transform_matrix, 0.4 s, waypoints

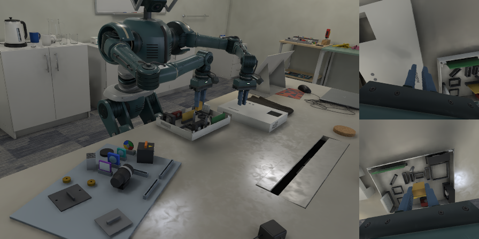R 386 -9 127, -1 1 -100, -3 -100 -1, 29. L 483 226 104, 1 1 -100, -44 -90 -1, 16. Base. Camera 1077 -1058 578, -56 73 -40, 77 63 7
right matrix: 1.000 -0.029 -0.006 0.386 -0.029 -1.000 0.007 -0.009 -0.006 -0.006 -1.000 0.127; gripper: 0.029
left matrix: 0.899 -0.439 0.007 0.483 -0.439 -0.899 0.005 0.226 0.004 -0.008 -1.000 0.104; gripper: 0.016
base: 0.000 0.000 0.000

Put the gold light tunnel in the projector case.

right matrix: 1.000 -0.029 -0.005 0.385 -0.029 -1.000 0.007 -0.009 -0.006 -0.007 -1.000 0.127; gripper: 0.025
left matrix: 0.899 -0.439 0.008 0.483 -0.439 -0.899 0.006 0.226 0.005 -0.008 -1.000 0.104
base: 0.005 0.012 -0.020
